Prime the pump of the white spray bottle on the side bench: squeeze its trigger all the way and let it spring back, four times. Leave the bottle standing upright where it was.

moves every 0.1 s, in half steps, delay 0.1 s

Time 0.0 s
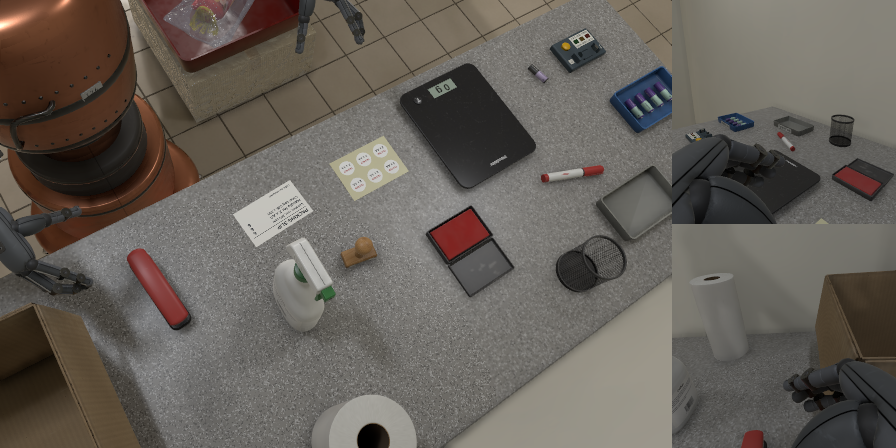C568 R441688306573563526525511404081t513490603i518589604m503590605r489590602e344607331 L524686397525561425403513478081t513510603i518411604m503411605r489410602e476593452

hold
R505498509500500496500 L501502485496500500500
R515496525501500489500 L501506461491498500500
R528496533503498484500 L495510436485498499500
R544492538504498478500 L485512415480498500500
R553490532504498473500 L476512407479498499500
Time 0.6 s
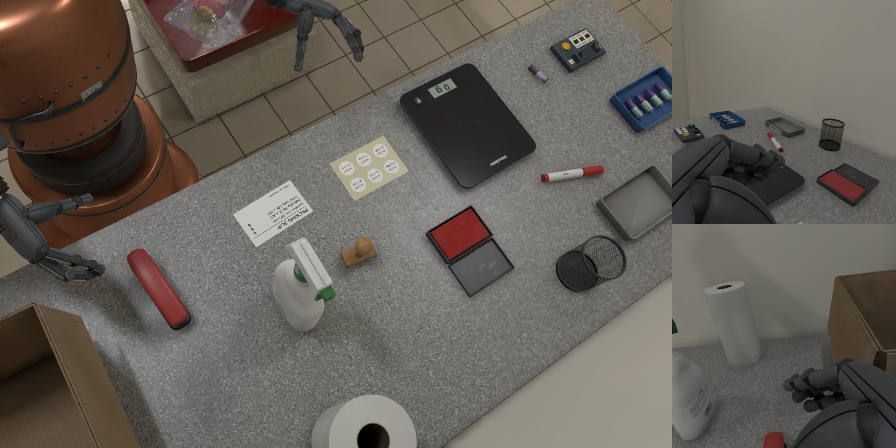C568 R445687311578556527527510404081t513490603i518589604m503590605r489590602e343610329 L524688387526554420404511476081t513510603i518411604m503411605r489410602e480597449

R561488520502498472500 L469510406479496499500
R564488504502498472500 L464510408476496500500
R564488491504498473500 L462510407476498500500
R564490482504498473500 L462510407476498500500
R562490476504498473500 L460510408476498500500
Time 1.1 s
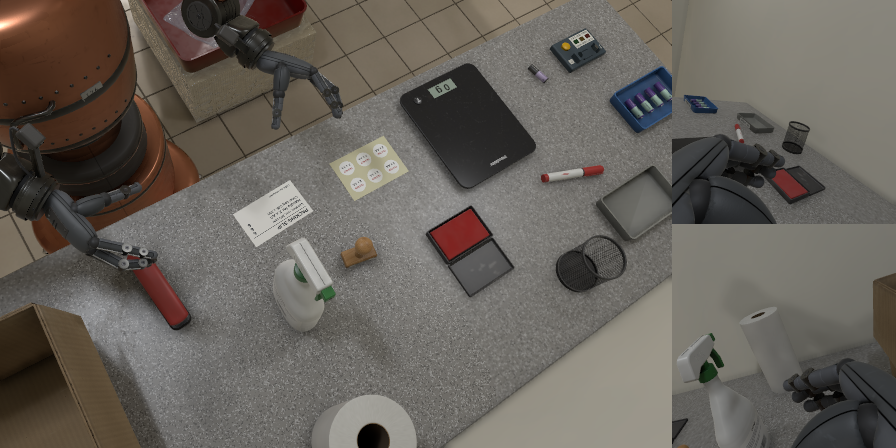C568 R463683313589533530530506405081t513490603i518589604m503590605r489590602e347627321 L515690361529536411404506472081t513510603i518411604m503411605r489410602e490611432

R560490471502498472500 L461510409476498500500
R559488468502498472500 L462510407479496499500
R554490470502498477500 L469510417480496500500
R543492474502498481500 L475508431483498499500
R527496486502500487500 L485504457489500499500
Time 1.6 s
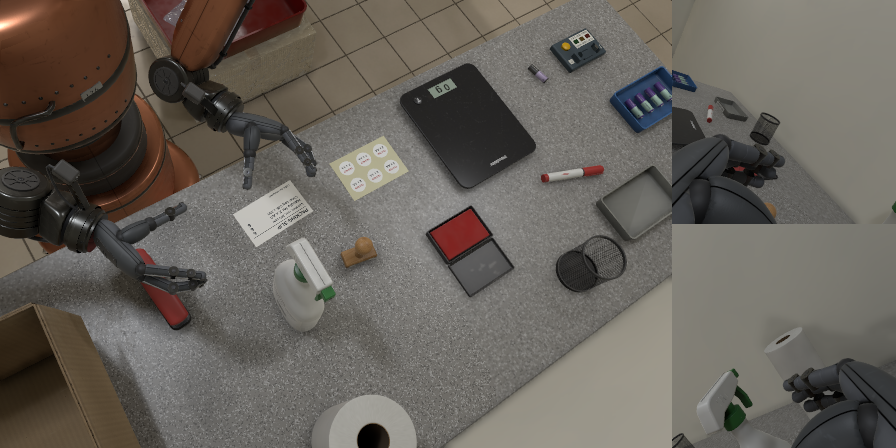C568 R478680306594511533533501406081t513490603i518589604m503590605r489590602e354650317 L506692337531517407405501468081t513510603i518411604m503411605r489410602e492627413

R511498496501500494500 L494502484496500500500
hold
hold
L501502498
L511516481502500501500
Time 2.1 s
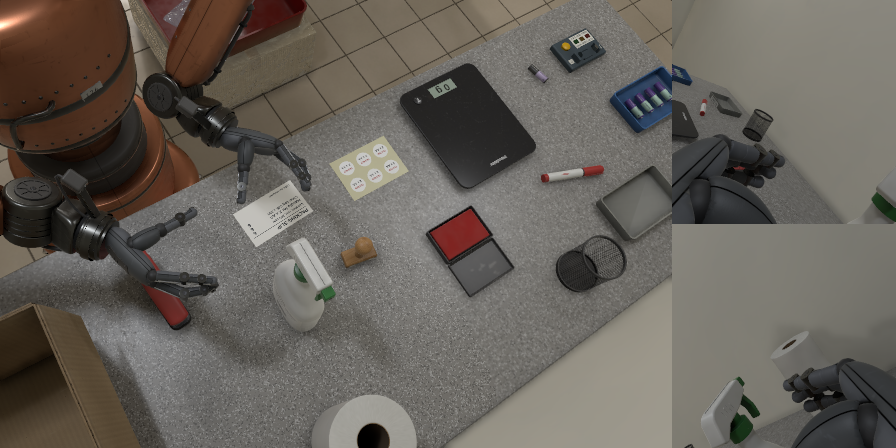C568 R481679304594507533533500406081t513490603i518589604m503590605r489590602e356656317 L505693333532514406405500468081t513510603i518411604m503411605r489410602e492631408

L521532461504500502500
L527548442507500503500
L531558430510500502500t500496501i500505501m500505500r500505500
L531558422508500502500
L528550423508500502500i500506501m500505500r500505500
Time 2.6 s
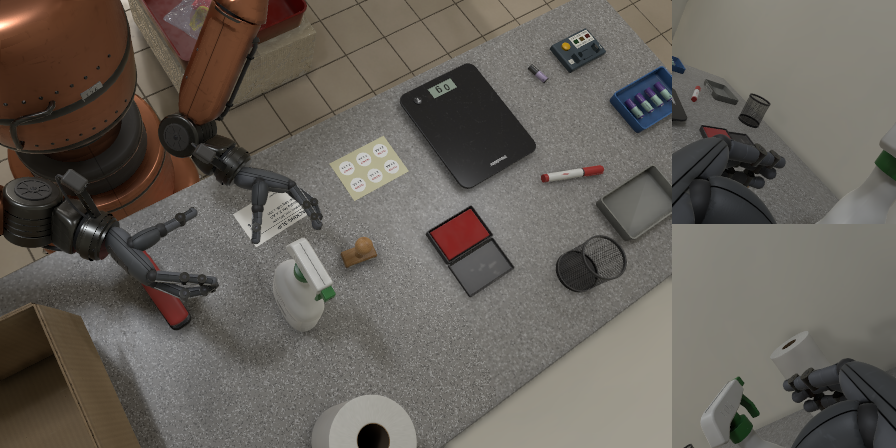C568 R481679304594507533533500406081t513490603i518589604m503590605r489590602e356656317 L512705319531520407405500468081t513508604i518414605m503413605r490413602e490640402

L525538430507500503500t500495500i500504500m500505500r500505500
L519528441t500494501m500501500
L513516458502500501500t500482502i500508501m500504500
L508508473t500495501i500503500m500502500
L504502486t500487501i500507501m500505500
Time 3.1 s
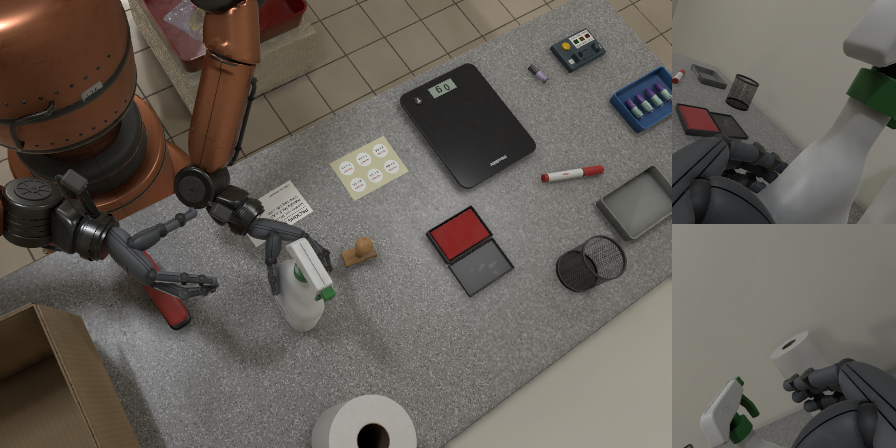C568 R481679304594507533533500406081t513490603i518589604m503590605r489590602e356656317 L517713304531524408405500468064t513496606i518422606m503418605r490419602e484652392

L502498496t500508498i500496499m500501500
Lt500509498m500499500
Lt500512498m500498500
Lt500498499i500505500m500506500r500506500
Lt500488500i500513500m500512500r500512500
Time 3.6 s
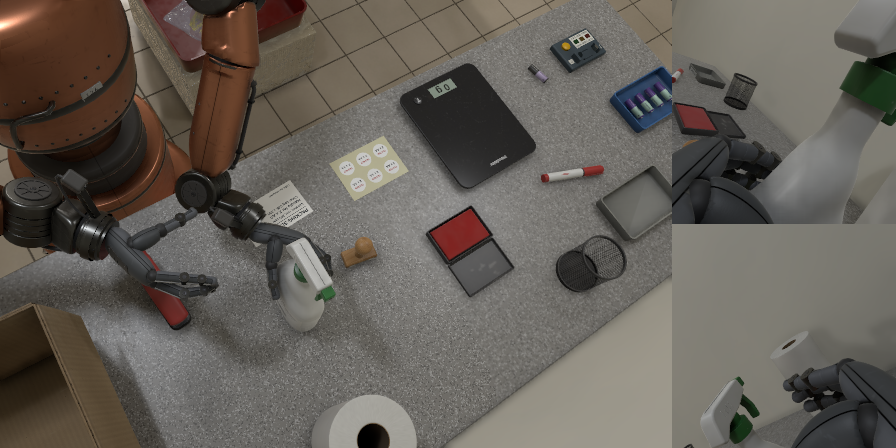C568 R481679304594507533533500406081t513490603i518589604m503590605r489590602e356656317 L518713302531524408405500468070t513502604i518420605m503420605r490419602e484653391

Lt500487500m500512500r500512500
Lt500487500i500511500m500512500r500512500
Lt500501500i500509500m500503500r500512500
Lt500485499i500507499m500503499r500502500
Lt502468494i500513498m500506498r500503499
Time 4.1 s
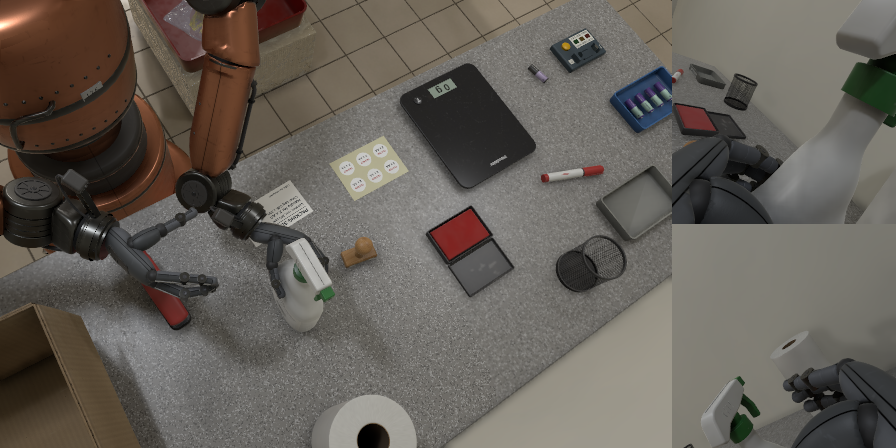C568 R481679305594507533533500406081t513490603i518589604m503590605r489590602e356656317 L518713303531524408405500468050t513496604i518434606m503432606r489434603e484653391

Lt503455488i499517496m500509498r500505499
Lt503458488i499519496m500510498r500505499
R500500500 Lt503458486i499522494m500513497
Lt503459487r501506499
L500492500
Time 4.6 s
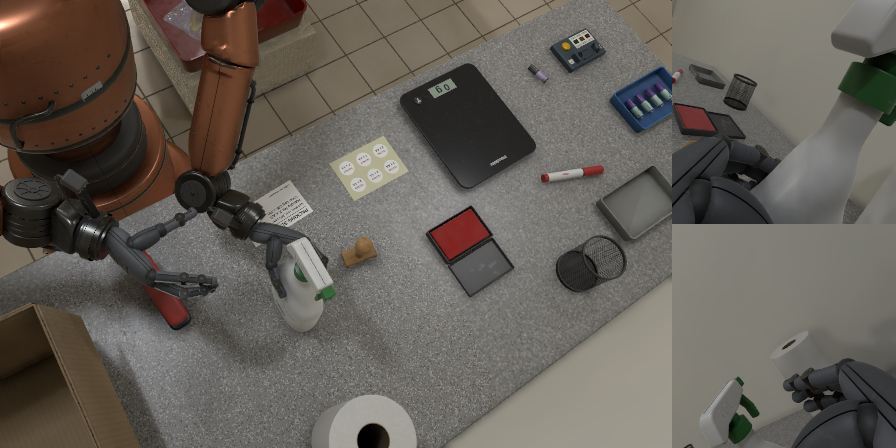C568 R481679304594507533533500406081t513490603i518589604m503590605r489590602e356656317 L518713303531524408405500468046t513491605i517433605m503431605r489431602e483653391

L499484502502502501500i500523495
L499482511500506500500
R501498503 L501482521498508499500
R511502501 L499488526500510500500
R527510495500498500500 L497488525500510500500
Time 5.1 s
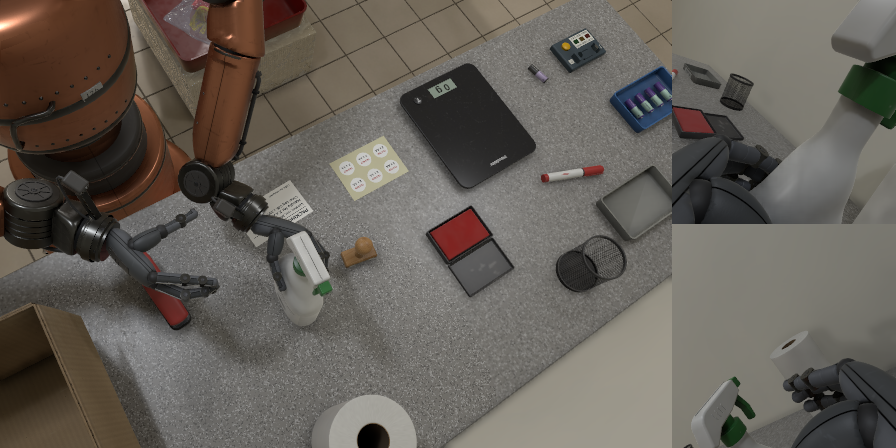C568 R481679304594507533533500406081t513490603i518589604m503590605r489590602e356656317 L518711305527524407404500472046t511491605i517433605m503431605r489431602e485649394

R551518486500494500500 L496500518500508500500
R569524482500492500500 L498508508
R576526481500492500500 L499512502
R573526482500492500500 L499510502
R558522485500494500500
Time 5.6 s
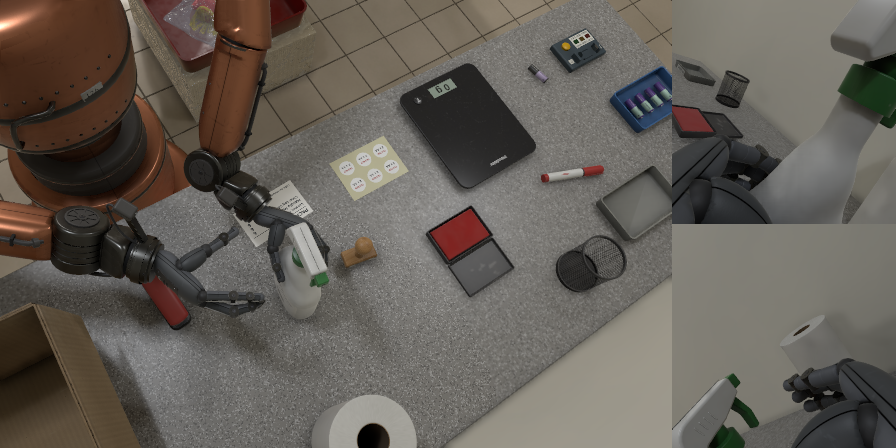C568 R497685300592507539539500408081t513490603i518589604m503590605r489590602e369668320 L517713308523524406403500477046t512491605i518433605m503431605r489431602e488648397

R538518489
R516508494
R504502497
hold
hold
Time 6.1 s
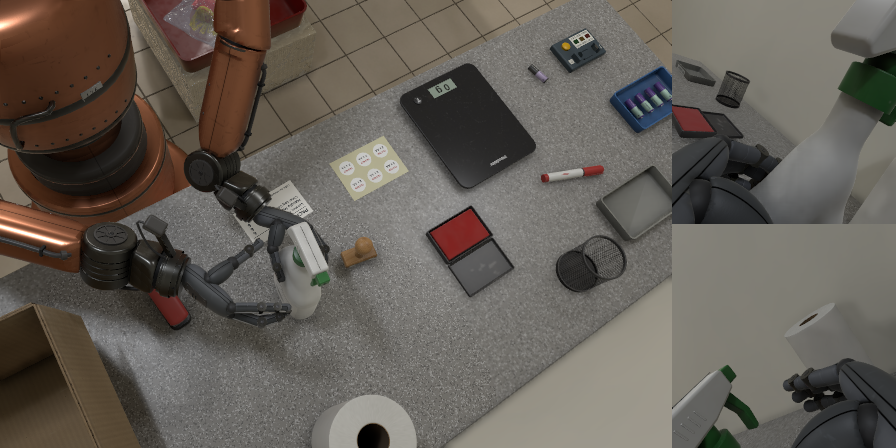C568 R504688298591507541541500409081t513490603i518589604m503590605r489590602e380680327 L517713308523524406403500477046t513491605i518433605m503431605r490431602e488649397

R501498503500498500500
hold
R505500503
R517498506
R527496513
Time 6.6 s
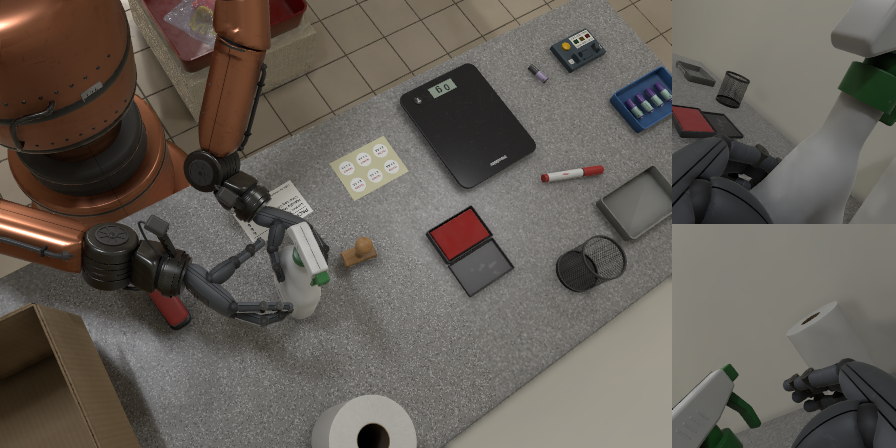C568 R505688299591507542542500409081t513490603i518589604m503590605r489590602e380681328 L517713308523524406403500477046t513491605i518433605m503431605r490431602e488649397

R533496515500498500500
R533498514
R531502515
R525502512
R520500509
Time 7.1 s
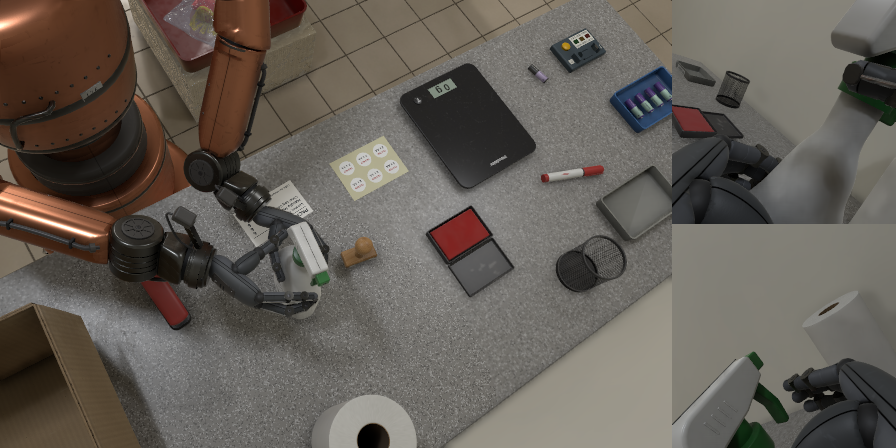C568 R514688303590507543543500410081t513490603i518589604m503590605r489590602e389682332 L517713308523524406403500477046t514491605i518433605m503431605r490431602e488649396

R513500506
R505500503
hold
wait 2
Rt500511501i500489501m500488500r500488500
Ri500488501
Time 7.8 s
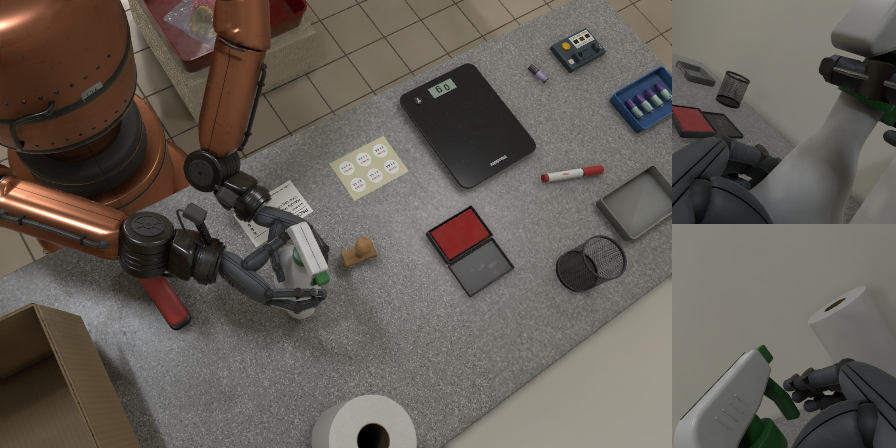C568 R516688303590507543543500410081t513490603i518589604m503590605r489590602e392682335 L517713308523524406403500477046t514491605i518433605m503431605r490431602e488649396

Rt500513501i500487501m500488500r500489500
Rt500511500i500489500m500488500r500489500
Rt500512500i500502500m500488500r500488500
Rt500507500m500501500r500489500
Rt501514499i500492500m500498499r500499500
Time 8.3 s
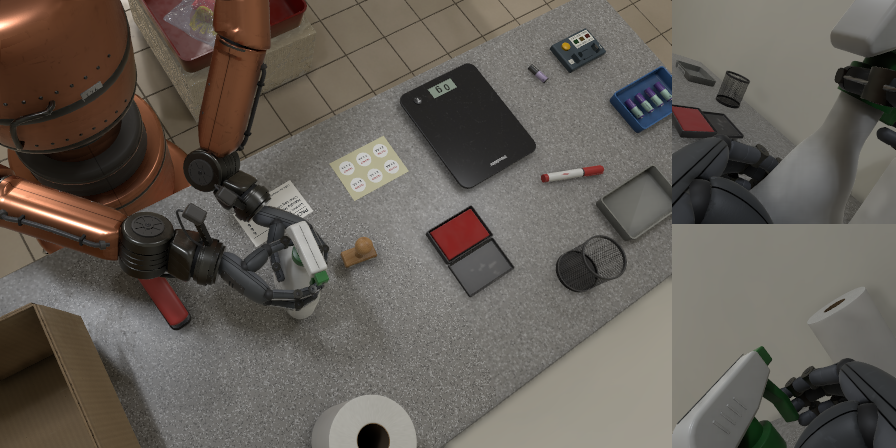C568 R516688303590507542542500409058t513504605i518576606m503574606r490571602e392682335 L517713308523524406403500477046t513491605i518433605m503431605r490431602e488649397

Rt502528496i499482500m500491499r500503500
Rt503539491i499474498m500484498
Rt502538490i500477498m501487498 Lt501460487
Rt502539488i500475496m501488498r500496500
Rt501538486i501473495m501489498r500493500
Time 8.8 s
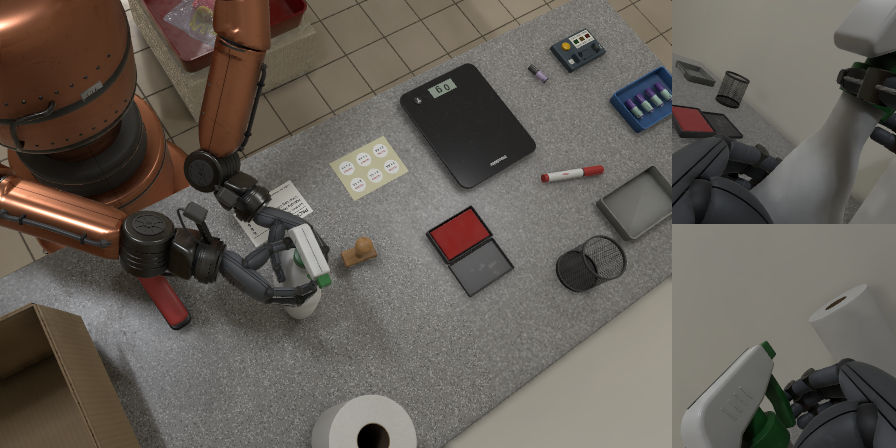C568 R516689304590507543543501410044t514513605i517572606m503567605r490570602e392682335 L517713308523524406403500477046t514491605i518433605m503431605r490431602e487649396

L498504504
Rm500490498
Ri500474495
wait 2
Rt500521496i500487499m500495499
Rt501500500i501500500m501500500
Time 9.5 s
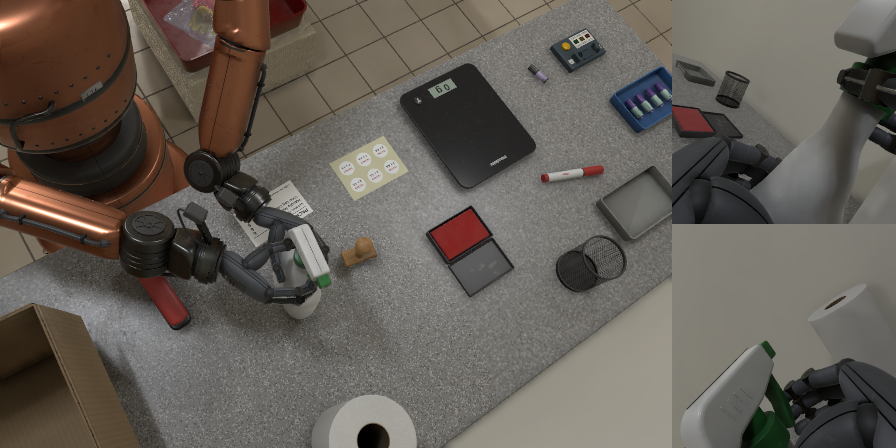C568 R516689304590507543543501410044t514513605i517572606m503566605r490564602e393682335 L517713308523524406403500477046t514491605i518433605m503431605r490431602e487649396

Rt500498500i500502500m500502500r500502500
Rt500497500i500504500m500504500r500505500
R499498502499500497500t501492499i500509500m500507499r500513500
Rt500482498i500515498m501517499r500518500
R501500503500500500500t500482497i501513497m501517499r500516500
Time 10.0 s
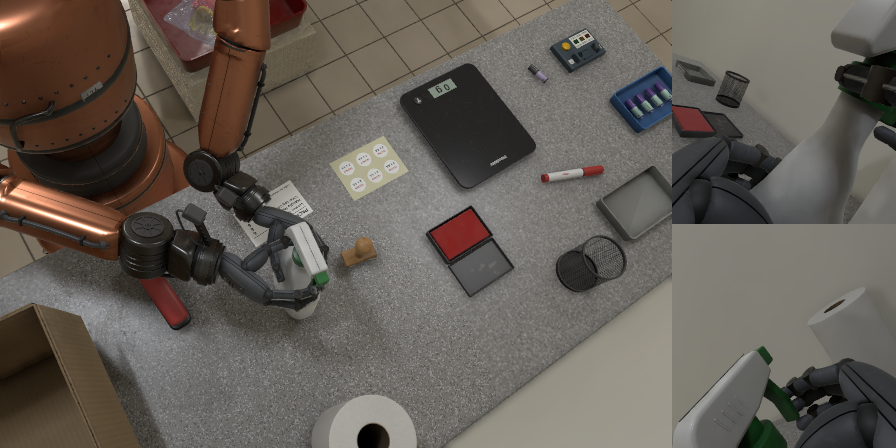C568 R516688303590507542542500409064t514502605i517581606m503577605r489572603e393683335 L517713308523524406403500477046t513491605i518433605m503431605r490431602e488649396

Rt499491499i501506499m501511500r500511499
Rt499501500i500499500m500501500r500506499
Ri500497501m500496500
Rt500516501i500488501m500487500r500488500
Rt500516501i500485501m500487500
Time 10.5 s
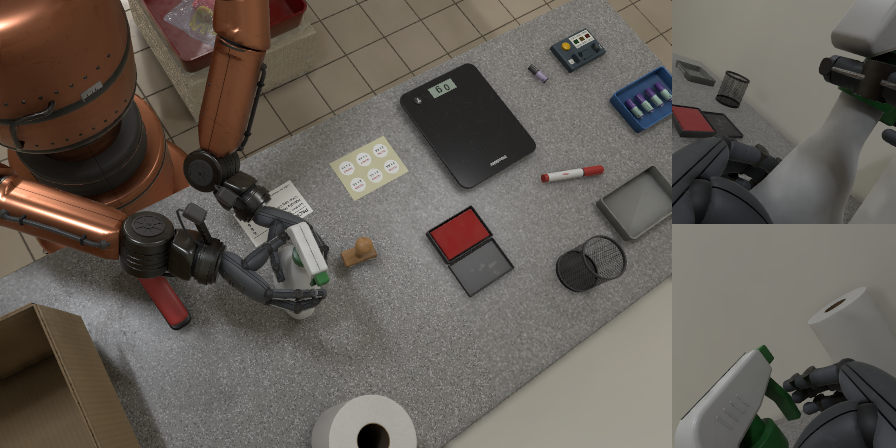C568 R516688303590507542542500409081t513492604i518588605m504587605r489587602e393683335 L517713308523524406403500477046t513491605i518433605m503431605r490431602e488649396

Rt500514500i500487500m500487500r500488500
Rt500512500i500498500m500488500r500488500
Rt500502500i500499500m500498500r500495500
Rt501517499i500490501m500497500r500499500
Rt502531494i499481499m500492499
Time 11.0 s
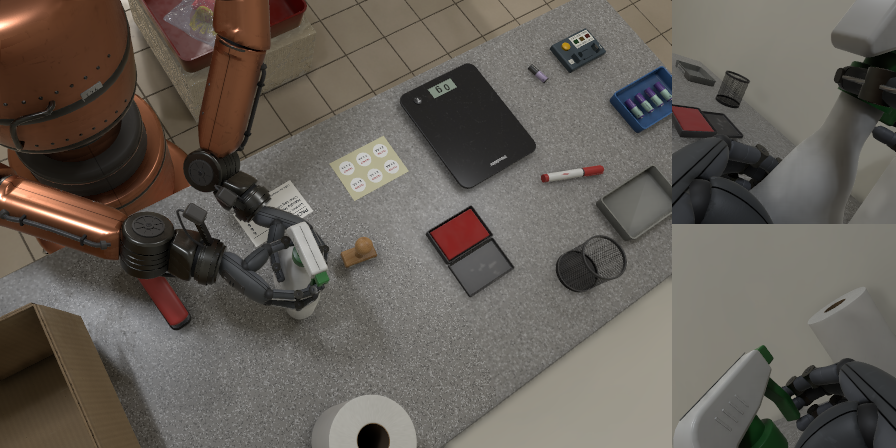C568 R516688303590507542542500409059t513505604i518578605m504576605r489569602e393683335 L517713308523524406403500477046t513491605i518433605m503431605r490431602e488649396

Rt503541489i499474498m500487499
hold
Rt502539487i500473496m500489499r500496500
Rt502538486i501472494m500491498r500494500
Ri501472495
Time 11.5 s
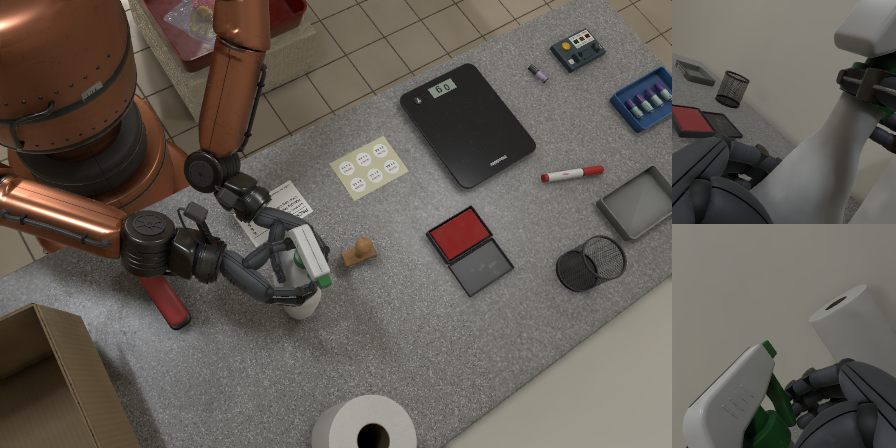C568 R516689304590507543543501410044t514513604i516573605m503567605r489569602e393683335 L517713308523524406403500477046t514491605i518433605m503431605r490431602e487649396

Rt501538486 Lt500460487i498524494m501514497
Ri500474495
hold
Rt500521496i500486499m500496500
Rt501500500i501500500m500499500
Rt500498500i501502500m500502500r500503500
Rt501498500i500504500m500504500r500505500
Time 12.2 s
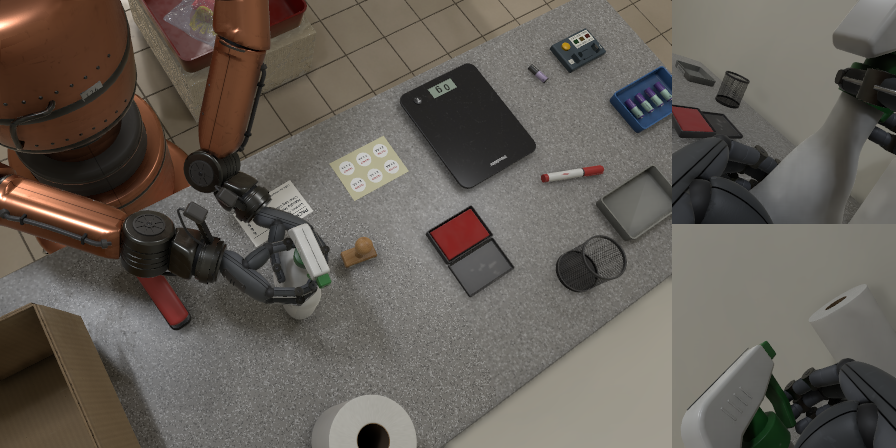C568 R516689304590507543543501410047t514510605i517572605m503567605r489565602e393682335 L517713308523524406403500477046t513491605i517433605m504431605r490431602e487649396

Rt501492499i500509500m500507499r500512500
Rt500483498i500513499m501517499r500518500
Rt500482498m501518499
Rt499491499m501512500r500510500
Rt499500500i500499500m500501500r500505500
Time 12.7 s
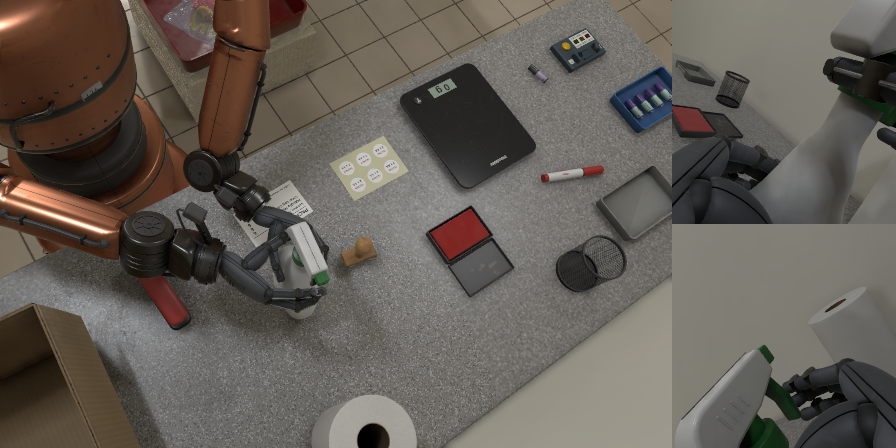C568 R516688304590507542542500409077t514495604i517587605m503583605r489580603e393683335 L517713308523524406403500477046t513491605i517433605m504431605r490431602e488649396

Rt499503501i500497501m500496501
Rt500517501i500489501m500487500r500489500
Rt500516501i500486501m500487500r500489500
Rt500514500i500488500m500488500r500490499
Rt500512500i500498500m500488500r500489500
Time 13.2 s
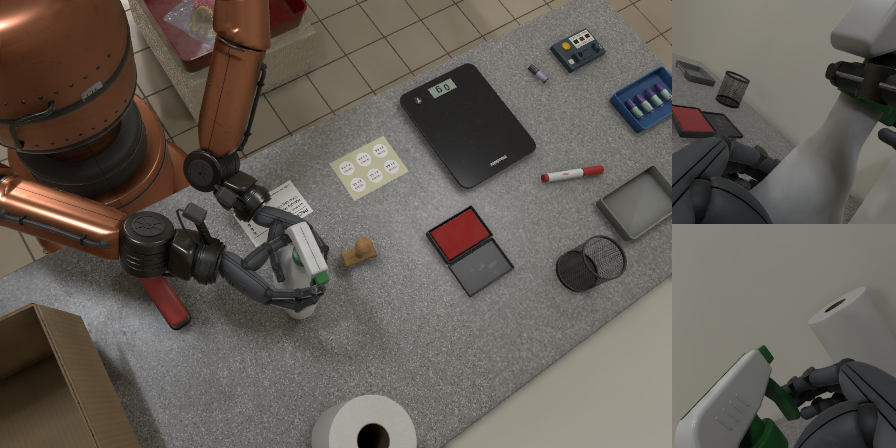C568 R516688303590507542542500409065t513502605i517579606m504580605r489578603e393683335 L517713308523524406403500477046t513491605i517433605m504431605r490431602e488649396

Rt499500500i500503500m500488500r500488500
Rt501516499i500492501m500497500r500498500
Rt502532494i500482500m500493499
Rt503543488i500475498m500490498
Rm500489498
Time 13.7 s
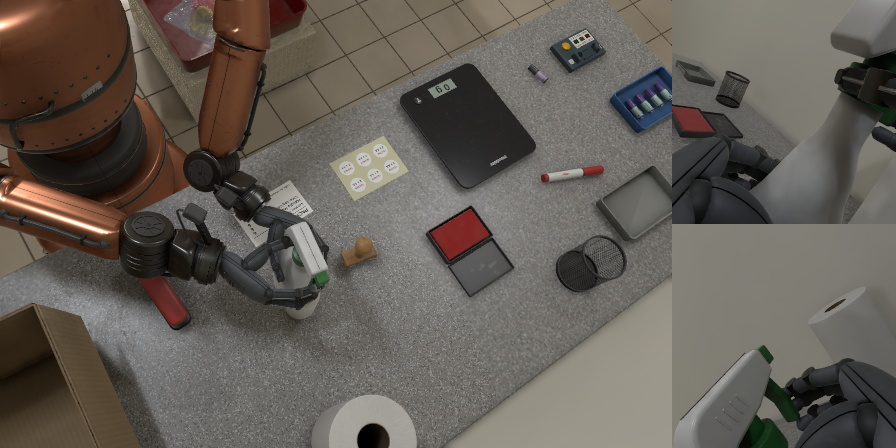C568 R516688304590507542542500409055t513508604i517576606m503574605r489570602e393683335 L517713308523524406403500477046t513491605i517433605m504431605r490431602e488649396

Rt502539487i500474496m500489498r500496500
Rt501537486i500473495m500490498r500495500
Rr500495500
Rm501492499
Ri501475496m501493499
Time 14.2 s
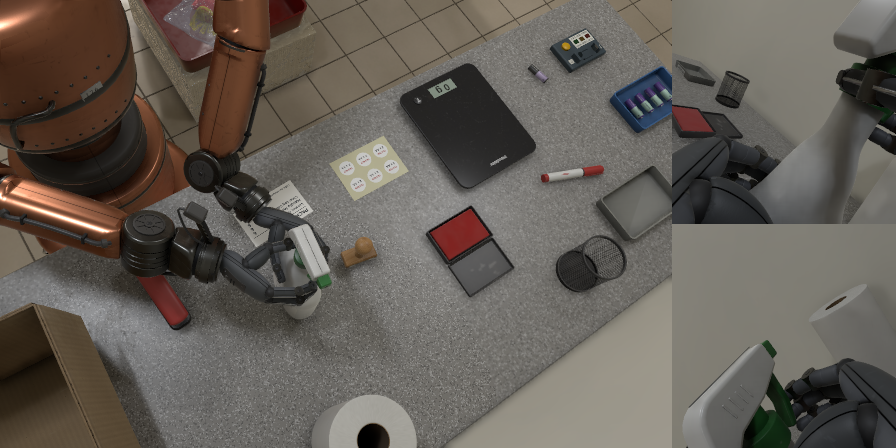C568 R516689304590507543543501410044t514514605i516572605m503567604r489567602e393682335 L517713308523524406403500477046t513491605i517433605m504431605r490431602e487649396

hold
Rt500521495i500487499m500496499 Lt499460487i501524494
Rt499500500i499500500m499500500
Rt500498500i499502500m500502500r500503500
Rt500498500i500504500m500504500r500505500
Rt501492499i500509500m501507499r500511500
Rt501483498i501514498m501517499r500518500
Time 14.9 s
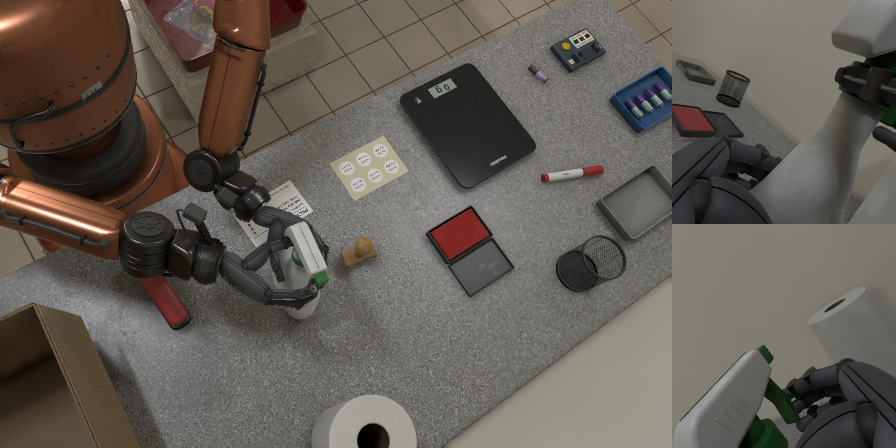C568 R516688303590507542542500409058t513505605i516577605m503574605r489569602e393683335 L517713308523524406403500477046t513491605i519433605m504431605r490431602e488649397

Rt500482498i501512498m501517499
Rt499491499i501506499m500510500
Rt499500501i501499501m500500501
Ri500496502m500496501r500501500
Rt500516501i500487501m500487500r500488500
